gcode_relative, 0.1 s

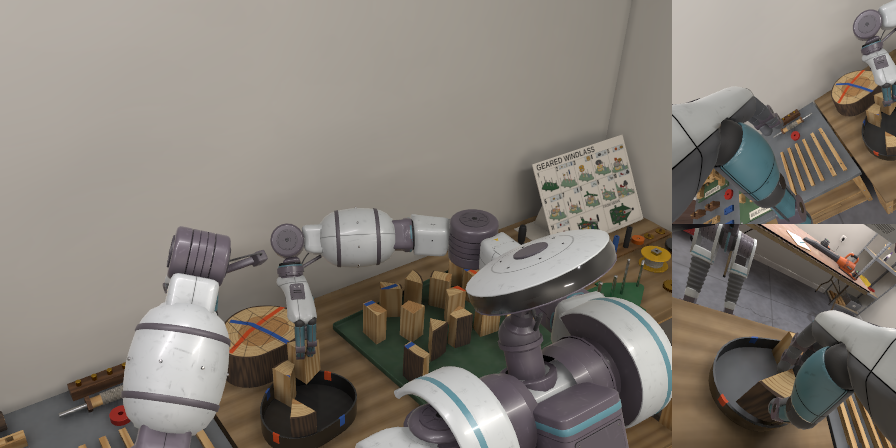R 667 141 163, -2 1 -100, -92 39 2, 38, tips 21 29 153, 30 86 154, 5 88 154. L 433 476 515, 0 0 -100, -100 0 0, 119, tips 21 14 152, 30 -130 154, 6 -130 154. Base. Camera -606 812 1368, 73 -44 -52, -52 -85 -1

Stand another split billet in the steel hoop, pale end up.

T1 G91 G1 X0.0 Y0.3 Z-8.0 A0.0 B0.0 C0.0 S22.8
